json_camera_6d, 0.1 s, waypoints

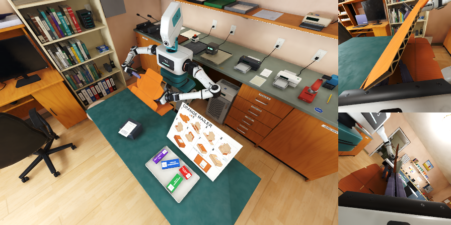R -271 -329 1318, 69 53 -48, -56 -2 -83, 2. L -147 -134 1292, -79 -4 62, 48 -68 56, 30. Base. Camera 920, -2 -64 -77
{"right": {"position": [-0.271, -0.329, 1.318], "rotation": [0.451, -0.845, -0.288, -0.563, -0.019, -0.827], "gripper": 0.002}, "left": {"position": [-0.147, -0.134, 1.292], "rotation": [-0.391, -0.735, -0.554, 0.477, -0.676, 0.561], "gripper": 0.030}, "base": [0.000, 0.000, 0.000]}

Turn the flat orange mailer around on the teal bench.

{"right": {"position": [-0.332, -0.308, 1.256], "rotation": [0.118, -0.733, -0.670, -0.712, 0.408, -0.572], "gripper": 0.000}, "left": {"position": [-0.147, -0.131, 1.294], "rotation": [-0.404, -0.735, -0.545, 0.479, -0.678, 0.558], "gripper": 0.030}, "base": [0.000, 0.000, 0.001]}
